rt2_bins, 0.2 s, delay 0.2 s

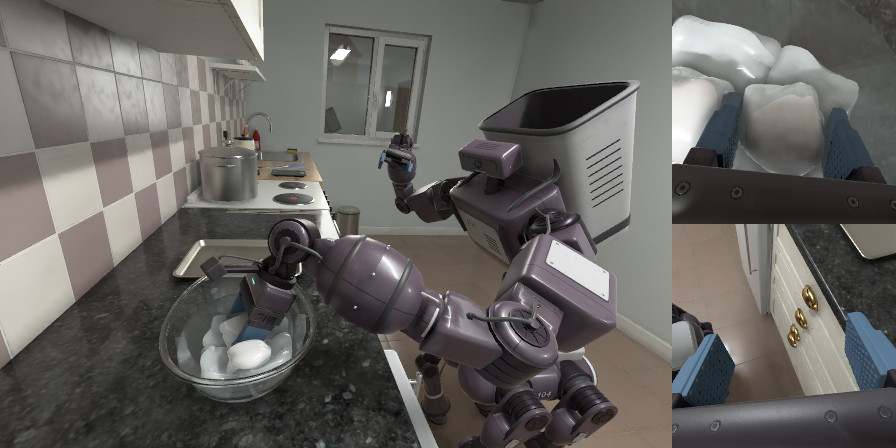R 443 -302 1125, 37 80 -47, 93 -27 27, 94. L 901 362 957, 48 13 -87, 28 -96 1, 63. Camera 829 790 1300, -15 -93 -34, -99 14 6

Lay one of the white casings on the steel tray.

0 128 128 128 128 128 128 0 128 128 128 128 128 128 111
